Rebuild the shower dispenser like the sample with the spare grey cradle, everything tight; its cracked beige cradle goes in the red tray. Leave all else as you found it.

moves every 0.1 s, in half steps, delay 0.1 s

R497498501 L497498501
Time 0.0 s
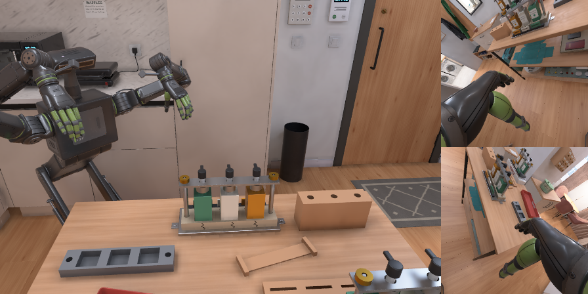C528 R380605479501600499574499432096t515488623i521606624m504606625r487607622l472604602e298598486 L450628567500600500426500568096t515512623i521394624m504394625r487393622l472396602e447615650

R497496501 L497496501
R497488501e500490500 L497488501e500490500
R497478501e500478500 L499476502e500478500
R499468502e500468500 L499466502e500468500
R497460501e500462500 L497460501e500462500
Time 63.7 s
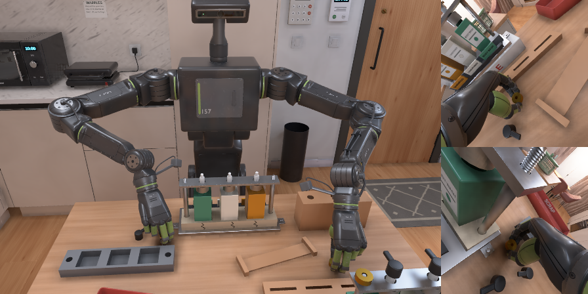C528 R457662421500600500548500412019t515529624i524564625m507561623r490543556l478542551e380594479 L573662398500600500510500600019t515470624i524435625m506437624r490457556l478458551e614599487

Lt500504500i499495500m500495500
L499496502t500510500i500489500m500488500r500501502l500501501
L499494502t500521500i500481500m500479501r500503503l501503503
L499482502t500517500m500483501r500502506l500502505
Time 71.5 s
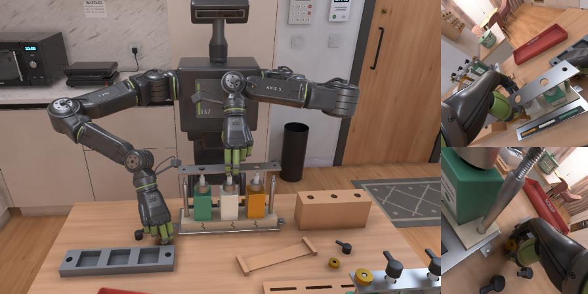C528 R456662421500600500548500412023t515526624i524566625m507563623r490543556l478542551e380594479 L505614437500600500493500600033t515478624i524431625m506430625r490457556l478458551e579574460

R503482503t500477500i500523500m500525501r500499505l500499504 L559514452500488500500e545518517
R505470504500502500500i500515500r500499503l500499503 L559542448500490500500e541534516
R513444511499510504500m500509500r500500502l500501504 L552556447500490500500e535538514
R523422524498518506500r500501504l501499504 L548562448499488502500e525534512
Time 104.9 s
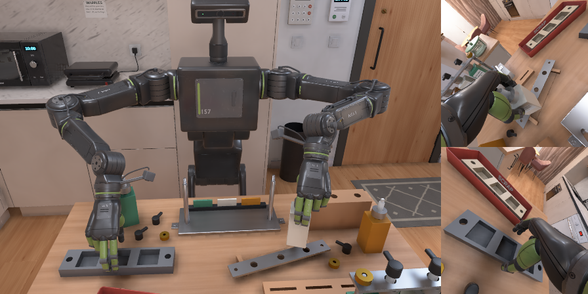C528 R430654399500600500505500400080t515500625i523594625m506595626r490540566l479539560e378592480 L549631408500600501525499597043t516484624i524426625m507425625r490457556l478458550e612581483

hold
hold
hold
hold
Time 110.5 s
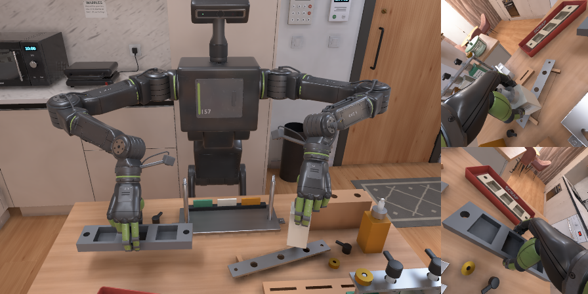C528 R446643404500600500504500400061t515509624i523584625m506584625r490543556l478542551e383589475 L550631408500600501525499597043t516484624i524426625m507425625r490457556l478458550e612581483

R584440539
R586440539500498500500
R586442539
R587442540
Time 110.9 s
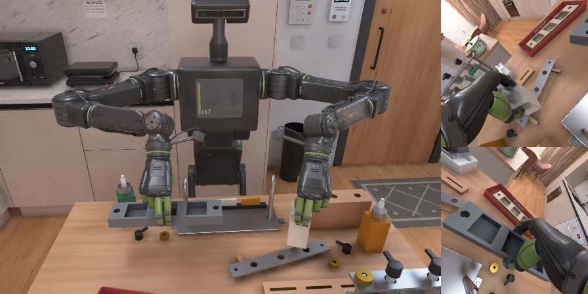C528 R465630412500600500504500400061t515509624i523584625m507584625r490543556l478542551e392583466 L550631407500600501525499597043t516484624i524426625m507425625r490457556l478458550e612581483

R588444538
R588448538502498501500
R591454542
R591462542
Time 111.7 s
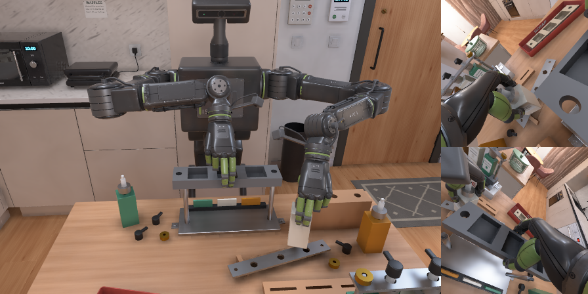C528 R504614428500600501506501400061t515509624i523584625m507584625r490543556l478542551e425572452 L550631408500600501525499597043t516484624i524426625m507425625r490457556l478458550e612581483

R495496502499498497500
hold
R497498501500500500500
R499498502
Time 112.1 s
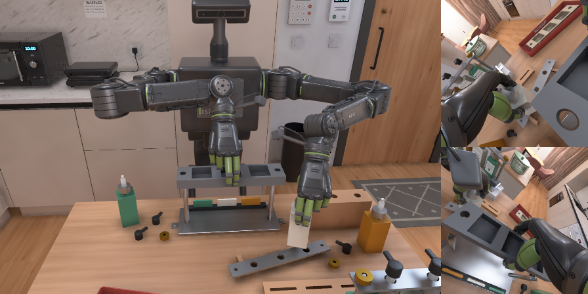C528 R504614428501600501506501400061t515509624i523584625m507584625r490543556l478542551e425572452 L550631407500600501525499597043t516484624i524426625m507425625r490457556l478458550e612581483

hold
R499496504
Lt501477495
hold
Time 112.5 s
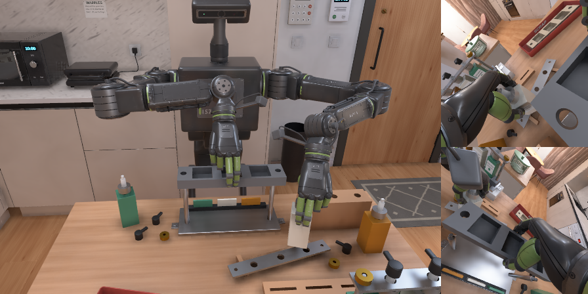C528 R504615428500600501506501400061t515509624i523584625m507584625r490543556l478542551e425572452 L550631407500600501525499597043t516484624i524426625m507425625r490457556l478458550e612581483

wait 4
R495496502
hold
hold
hold
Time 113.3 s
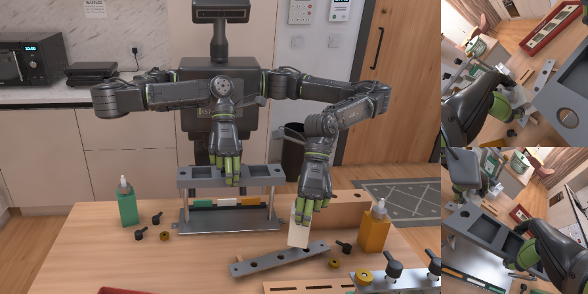C528 R504615428500600501506501400061t515509624i523584625m507584625r490543556l478542551e425572452 L550631407500600501525499597043t515484624i524426625m507425625r490457556l478458550e612581483

R496498526
R492500548
R493502547
R495504530
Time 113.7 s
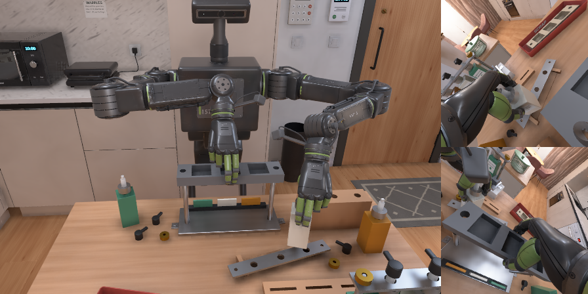C528 R503615433500600501506501400061t515509624i523584625m507584625r490543556l478542551e424572452 L550631407500600501525499597043t515484624i524426625m507425625r490457556l478458550e612581483

R498512516
R498520506
R497526503
R497526503
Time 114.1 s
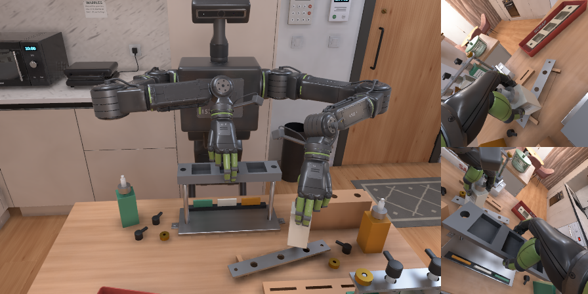C528 R503619437500600501506501400061t515509624i523584625m507584625r490543556l478542551e424574452 L550631407500600501525499597043t515484624i524426625m507425625r490457556l478458550e612581483

R499522504
R499518504
hold
hold
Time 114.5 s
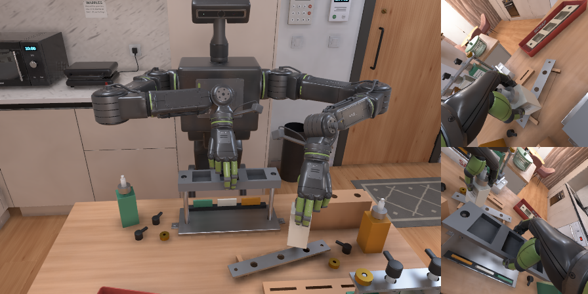C528 R503624437500600501506501400061t516509624i524584625m507584625r490543556l478542551e425577451 L550631408500600501525499597043t515484624i524426625m507425625r490457556l478458550e612581483

hold
R497518503
R497542503
R497568503
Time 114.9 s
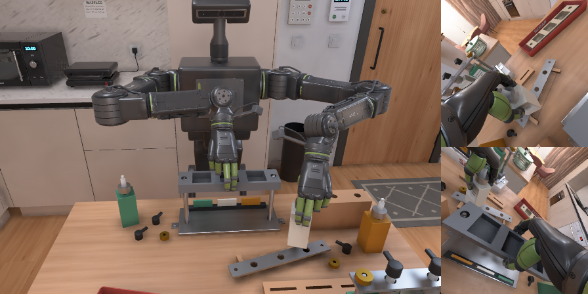C528 R503626437500600501506501400061t516509624i524584625m507584625r490543556l478542551e425577451 L550631408500600501525499597043t515484624i524426625m507425625r490457556l478458550e612581483

R497580503
R497586503
R497582503
R497570503
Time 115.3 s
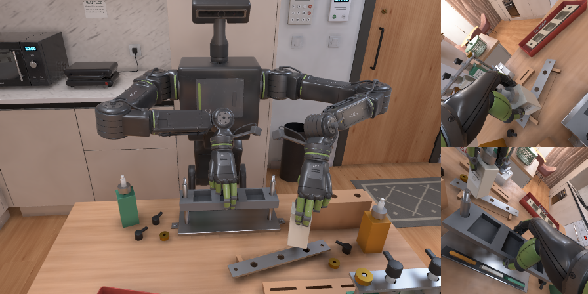C528 R503645437500600501506501400061t516509624i524584625m507584625r490543556l478542551e425589451 L550631407500600501525499597043t515484624i524426625m507425625r490457556l478458550e612581483

R497556503
R497538503
R497524503
R497514503
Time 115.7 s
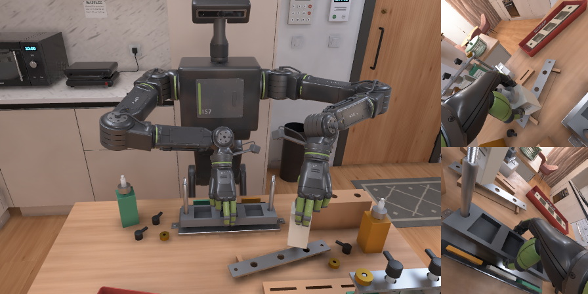C528 R503656437500600501506501400061t516509624i524584625m507584625r490543556l478542551e426595451 L550631407500600501525499597043t515484624i524426625m507425625r490457556l478458550e612581483

R497506501
hold
hold
Rt501512500i500495500m499495500
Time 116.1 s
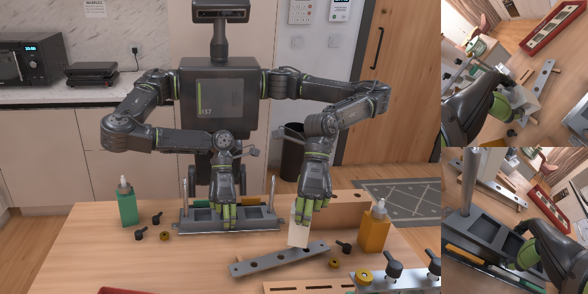C528 R503658437500600501506501400061t516508624i524584625m507584625r490543556l478542551e426595451 L550631408500600501525499597043t515484624i524426625m507425625r490457556l478458550e612581483

Rt500501500i500500501m500499500
R497498501t500498500i500502500m500502500
R497494501t500496500i500504500m500504500
R497484503t500492500i500509500m500510500r500499502l500499501
R496468500t499492500i500508500r500498504l500498505
R488444493500496500500t499496500m500505500r500499503l500499504
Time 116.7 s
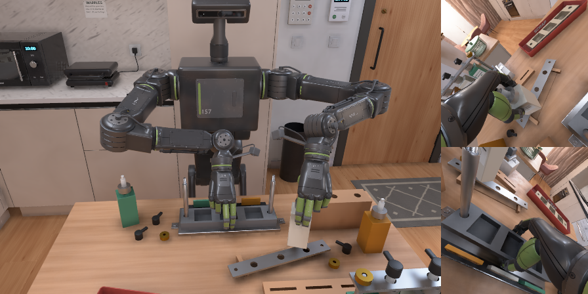C528 R503657437500600501506501400071t516503625i524589626m506589626r490543557l478542551e426595451 L550631407500600501525499597043t515484624i524426625m507425625r490457556l478458550e612581483

R476426489499492502500r500499507l501498504
R460416487499490504500r500499505l501499504
R447418488500490506500t500501500r500499505l501499504 L493494506
R435424492500490506500 L471490521496496499500
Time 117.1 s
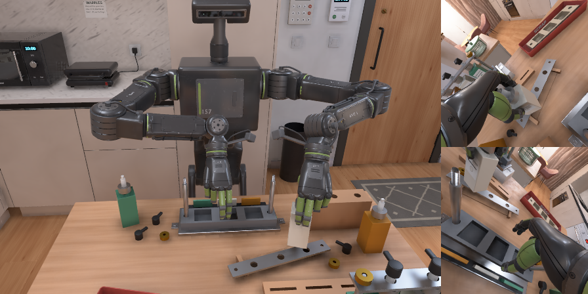C528 R497640434498600500512500401080t515499624i524594626m506594626r490540564l479539557e416582453 L550631408500600501525499597043t515484624i524426625m507425625r490457556l478458550e612581483

R426434497499490504500 L447486537493490495500
R415448504499490504500l500500501 L427486549492486493500e473482470
R407456507499490504500 L418484556492486493500
R407466509498490506500 L415484559492486493500
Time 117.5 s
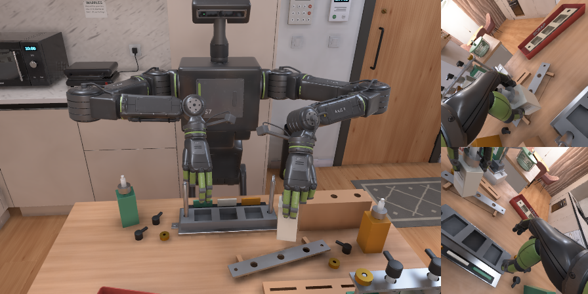C528 R482628433495600499518500402080t515500625i524594626m506594626r490540566l479539559e402577460 L540629414503600497519503598043t515484624i524426625m507425625r490457556l478458550e609579480

R406472511498490506500 L416484558490484492500
R405482513500492504500 L418488556490484492500
R404486515500492504500 L418492556492484493500
R404490515498490506500 L418494556492484493500e396480443
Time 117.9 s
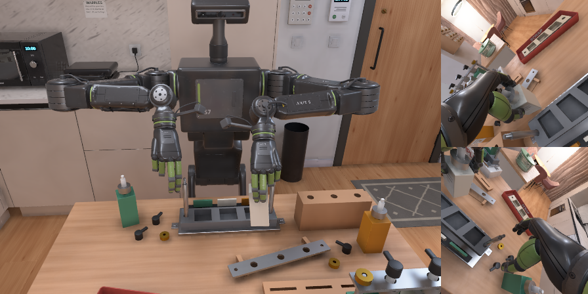C528 R459622436491600497526500403080t515500625i524594626m506594626r490540566l479539560e379577480 L520627427510599490507510599043t515484624i524426625m507425625r490457556l478458550e590575465

R402494514498490506500 L420496557490486492500e385482449
R404496515500490506500 L434498550492488493500e395470466
R409498514500490504500 L451502539496490494500e411470481
R423498511499492504500 L475500520497494497500e450484491
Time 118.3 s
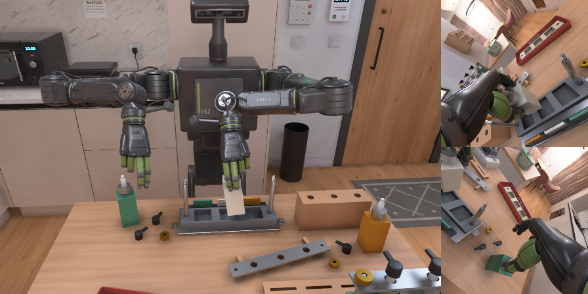C528 R437621438487599496534500406080t515500625i524594626m506594626r490540566l479539560e366581502 L504627438517597485498516599043t515484624i524426625m507425625r490457556l478458550e567569457

R441498507499494504500 Le484496498
R471498502
R494498500499498502500 L506496500
hold
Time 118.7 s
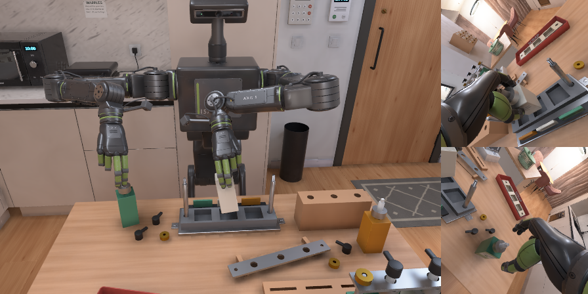C528 R426621439486599494537500407080t515500625i524594626m506594626r490540566l479539560e364583511 L502627439518597484496517599043t515484624i524426625m507425625r490457556l478458550e566569457

hold
hold
L500496504
hold
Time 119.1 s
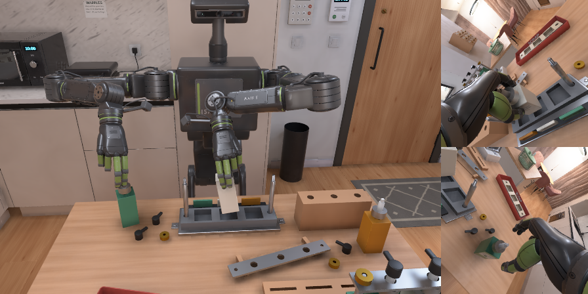C528 R426622439486599494537500407080t515500625i524594626m506594626r490540566l479539560e363583511 L502627439518597485496516599043t515484624i524426625m507425625r490457556l478458550e565569457

hold
L506496502
R506496502 L506498502
L506498502
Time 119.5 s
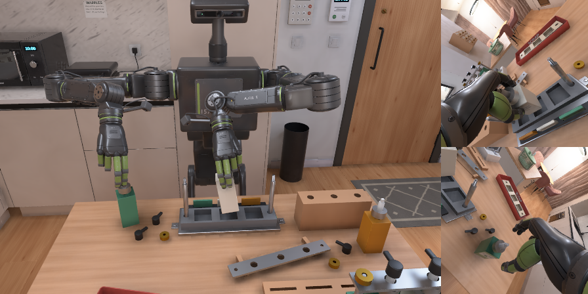C528 R426622439486599494537500407080t515500625i524594626m506594626r490540566l479539560e363583511 L502627439518597485496516599043t515484624i524426625m507425625r490457556l478458550e566569457

hold
R503498503
hold
L501498503
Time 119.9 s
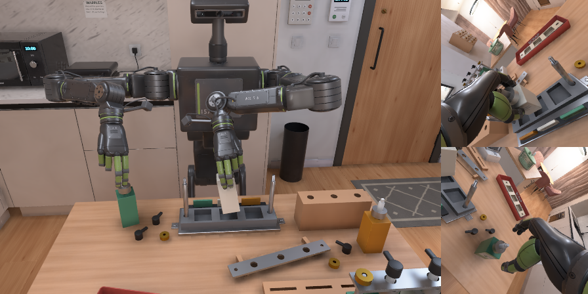C528 R426621439486599494537500407080t515500625i524594626m506594626r490540566l479539560e364583511 L503627439518597484496516599043t515484624i524426625m507425625r490457556l478458550e566569457

L500512504
L500524504
L500520504
L499510504
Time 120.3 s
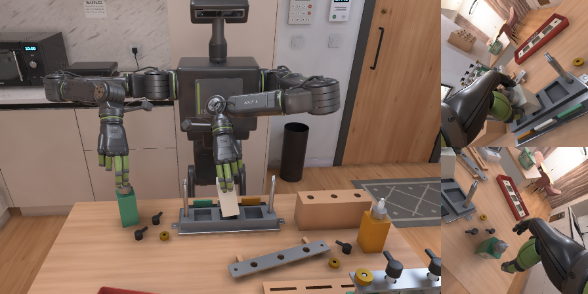C528 R426622439486599494537500407080t515500625i524594626m506594626r490540566l479539560e364583511 L502631440518597485496516599043t515484624i524426625m507425625r490457556l478458550e565571456

L489502511
L485498511501500503500
L497498501510500512500
L518502488518500520500
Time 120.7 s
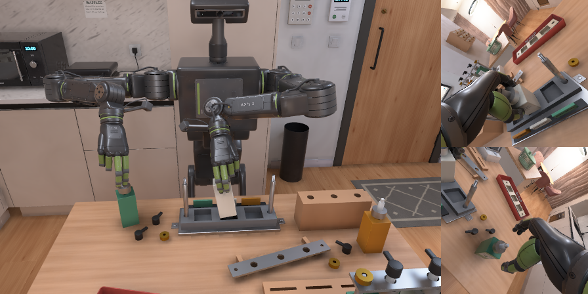C528 R426622439486599494537500407080t515500625i524594626m506594626r490540566l479539560e364583511 L500633440515598487495513599043t515484624i524426625m507426625r490457556l478458550e565573456

L531506482520500525500
R506496502 L530508484521500523500
L519506490512500513500
L507504498
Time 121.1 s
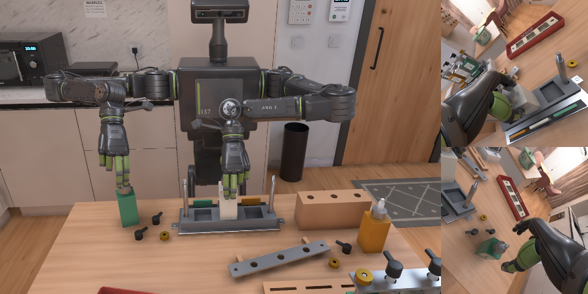C528 R427621439485599494537500407080t515500625i524594626m506594626r490540566l479539560e364583511 L505635437500600500494500600043t516484624i524426625m507426625r490457556l478458550e578577459

L499500502500500500500
hold
hold
hold
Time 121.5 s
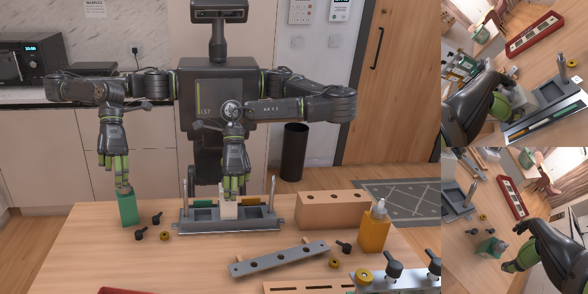C528 R426622439486599494537500407080t515500625i524594626m506594626r490540566l479539560e364583511 L504635437500600501494499600043t516484624i524426625m507426625r490457556l478458550e579578459

R507522505500498500500t500504500i500496500m500496500 L506504502e502496501
R508548507500496500500 L506512500
R503564508t500504500i500496500m500495500 L504512501
R502566505t500504500i500496500m500495500 L502508501
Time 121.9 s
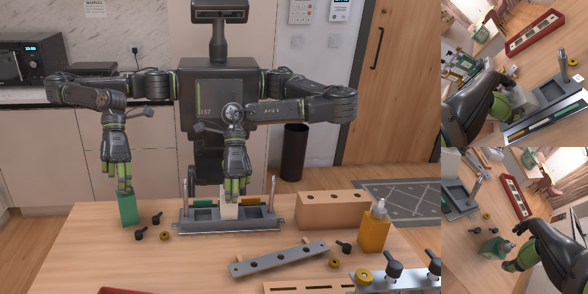C528 R427629440486599494539500408073t515503625i524591626m506591626r490540566l479539560e363584511 L505638437500600501494499600043t516484624i524426625m507426625r490457556l478458550e580578459

R501556503t500504500i500496500m500495500
R504542501t500504500i500496500m500495500
R504526501t500504500i500496500m500495500
R501512503t500504500i500496500m500495500
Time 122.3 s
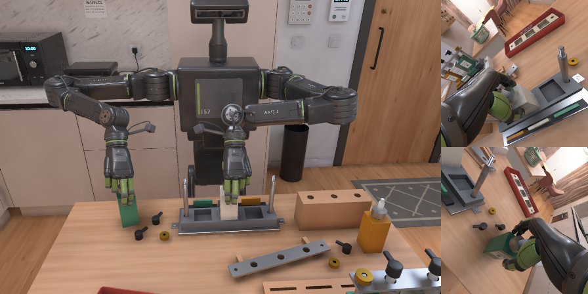C528 R427640440486599494539500408063t515507625i524586626m506585626r490540566l479539560e363586511 L505638437500600500494500600043t515484624i524426625m507426625r490457556l478458550e580579459

R501504503t500504500i500496500m500495500
Rt500504500i500496500m500494500
Rt500504500i500495500m500494500
Rt500504500i500495500m500494500
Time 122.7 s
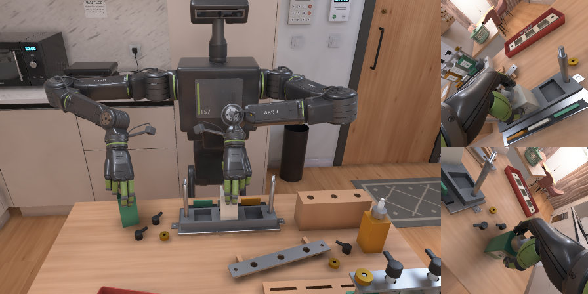C528 R427642440486599494539500408051t515513625i524580626m506578626r490540565l479539560e363586511 L505638437500600500494500600043t515484624i524426625m507426625r490457556l478458550e580579459

Rt500504500i500495500m500499500
Rt500504500i500494500
Rt499500500i500499500m500498499
Rt500508499i500496499m500493498l500500499
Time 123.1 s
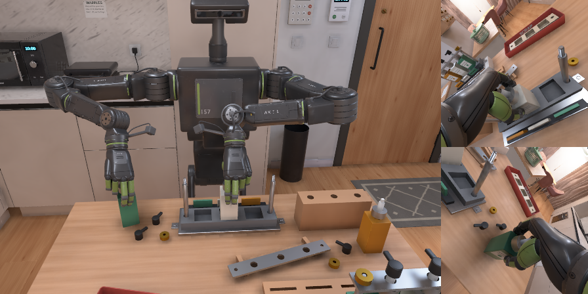C528 R427642440486599494539500408048t515514625i524576626m506577626r490540565l479539560e363586511 L505638437500600500494500600043t515484624i524426625m507426625r490457556l478458550e580579459

Rt501516497i499492498m500490497r500500497l501500498
Rt502523496i499489498m499488497l501500497
Rr500500497
Rt502522496i499489498m499488497r500500497l501500497
Rm500488497r500500497
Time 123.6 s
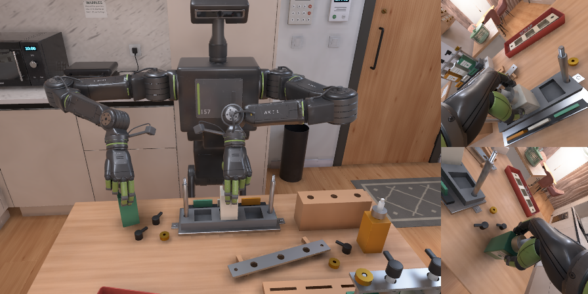C528 R427642440486599494539500408044t515516624i524575625m506575625r490540563l479539557e363586511 L505638437500600500494500600043t515484624i524426625m507426625r490457556l478458550e580579459

Rl500500498
Rr500500497l500500498
hold
Rr500501498l500501498 L503502503t500488498i500505499m500505499
Lt499500500i500501500m500501500
L503500503t500502500i500498500m500498500
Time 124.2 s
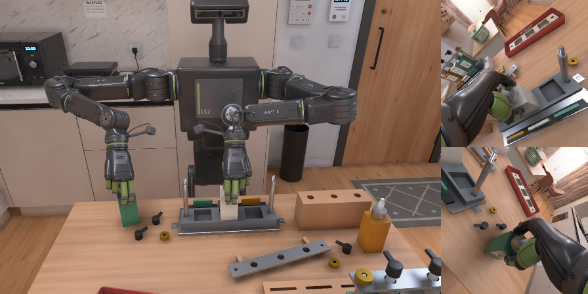C528 R427642440486599494539500408044t515516624i524575625m506575625r491540558l479539553e363586511 L505638437500600500494500600044t515484624i524426625m507425625r490457556l478458550e580579459

Rr499501499l500501499 Lt500504500i500496500m500496500
R502494501 L501498503t500509500i500489500m500489500r500501502l500501501
R502490501 Lt500516500i500483500m500483500r500502506l501502505
R502478501r500501499l500501499 L501488503t500510500i500487500m500487500r500501504l500502504
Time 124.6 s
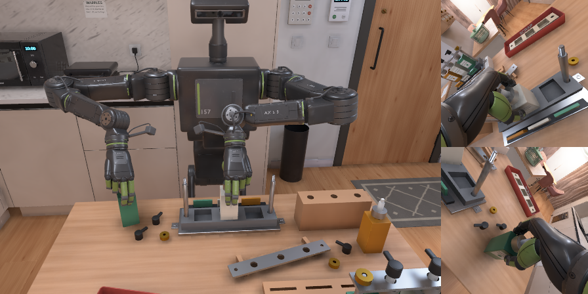C528 R427642440486599494539500408044t516516624i524575625m506574625r490541557l478541552e363586511 L505638437500600501494499600059t515492625i524417626m507417626r490458557l478459551e580579459

R501464503 L501476503r500502504l501502506
R517448496497502501500 L501456503t500499500r500501505
R543434482494506504500e519480439 L504430501l501500504
R570432469493510506500e534466400 L520420497r500499503l500500502
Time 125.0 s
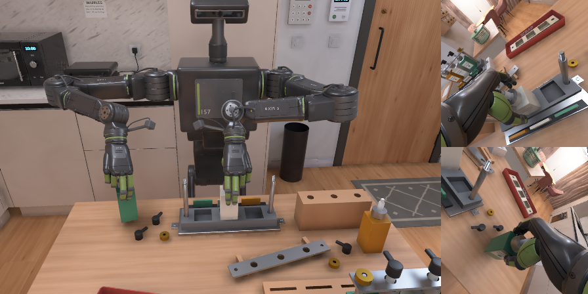C528 R429633439485599493538499407044t516516624i524575625m506574625r490542556l478541551e365584506 L505632437500600501494499600077t515499625i524408626m507407626r490460563l479461558e580574460

R586442460492514505500 L549428491501500498500r500500502
R594454457492514505500t500523495r500501499 L577444485500500496500r500500501l500500501
R598466456491514507500 L595464481500500496500e576486548
R603478460491514507500 L604480480500498496500
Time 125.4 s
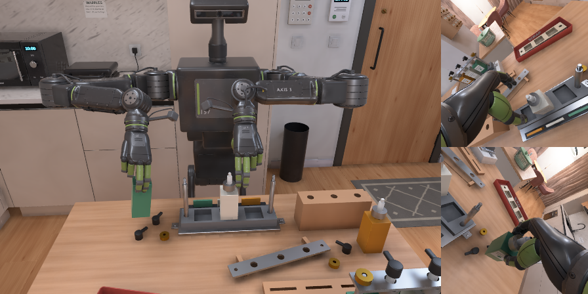C528 R447622429481597489529495404044t516516624i524575625m506574625r490543556l478541551e379576479 L517618434502600500494500600076t515499625i524407626m507407626r490460566l478461559e594569468

R607486466490514505500 L609490480500498494500
R607496479490514505500 L607498479500500494500
R608506492492512505500 L607502479500500496500
R600514519492512505500 L607504479500500496500e558520565
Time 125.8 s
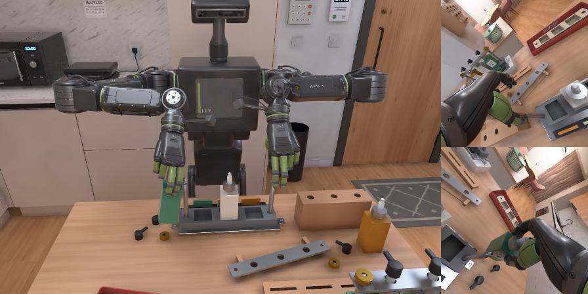C528 R470621422475596485518490402044t515516624i524575625m506575625r490543555l478541551e404573459 L540616429506600501494500600076t515499625i524407626m507407626r490460566l478461560e610572482

R582520555492514505500e613488456 L605506478500500496500e548514564
R555520575490512505500e597464475 L603506477500498494500
R524514576492510505500e578452492 L602508479498498493500
R502506556495508502500e545460500 L600508479
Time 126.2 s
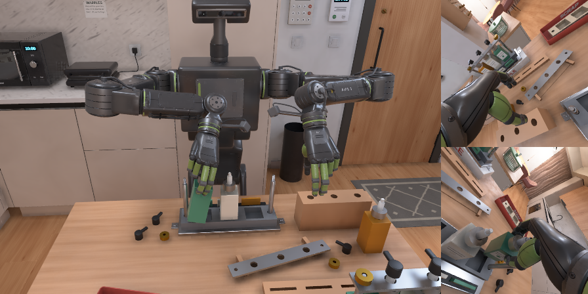C528 R486625431471594482511484402044t515516624i524575625m506575625r490543555l478541551e422570453 L562618424509600501493499600076t515499625i524407626m507407626r490460566l478461560e618575493

R496500526 L601508477500500496500
R495498507 L601508477500500494500
R496498500502500501500 L602508475500500494500
L596506479500498494500
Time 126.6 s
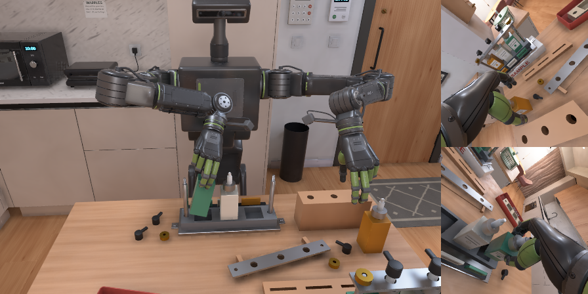C528 R486626439469593481507482402044t515516624i524575625m506575625r490543555l478541551e428565453 L585620419512599501493500600076t515499625i524407626m507407626r490460566l478461560e624579503

L581502484498498495500
L552498492
L522496498
L502496501
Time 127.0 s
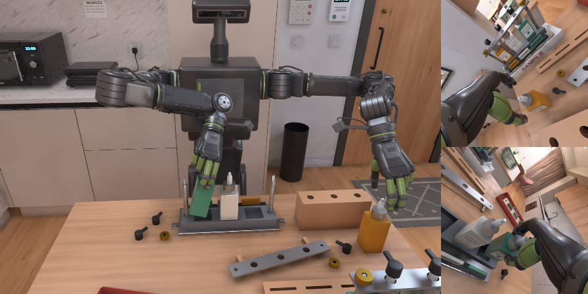C528 R486627439469593481508483402044t515516624i524575625m506575625r490543555l478541551e428565453 L603622415515599501492500600076t515499625i524407626m507407626r490460566l478461560e626581508

hold
hold
hold
hold
